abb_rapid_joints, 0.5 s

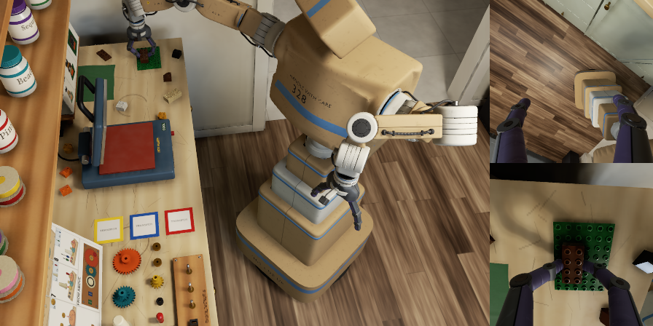R joints -49 111 -17 43 -36 55 -64, 201 -777 25, 0 -1 -100, -81 59 0, 24, tips 0 -19 144, 0 22 145. L joints 151 32 -129 111 -71 44 -111, 351 282 226, 0 0 -100, 0 -100 0, 126, tips 0 75 146, 0 -74 147. Torso joints 436. Base. Camera 1027 580 1356, -44 -41 -80, -70 71 1
T_ROB_R: MoveAbsJ [-48.7,111.0,-16.9,43.2,-36.4,54.8,-63.7], vmax, fine, tool0;
T_ROB_R: g_MoveTo 24.2;
T_ROB_R: Set_thumb [0.0,-19.1,144.0];
T_ROB_R: Set_index [0.0,21.8,145.0];
T_ROB_L: MoveAbsJ [151.1,31.9,-128.9,111.0,-71.2,43.5,-110.8], vmax, fine, tool0;
T_ROB_L: g_MoveTo 126.1;
T_ROB_L: Set_thumb [0.0,74.6,146.0];
T_ROB_L: Set_index [0.0,-74.0,146.6];
Set_torso [435.6];
Set_base [0.0,0.0,0.0];

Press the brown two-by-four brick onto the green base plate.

T_ROB_R: MoveAbsJ [-43.4,111.7,-19.9,44.7,-39.6,54.8,-66.0], vmax, fine, tool0;
T_ROB_R: g_MoveTo 33.2;
T_ROB_R: Set_thumb [0.0,-24.7,144.7];
T_ROB_R: Set_index [0.0,26.8,145.9];
T_ROB_L: MoveAbsJ [151.4,32.1,-128.8,111.3,-71.3,43.6,-110.7], vmax, fine, tool0;
Set_base [0.1,0.1,0.0];
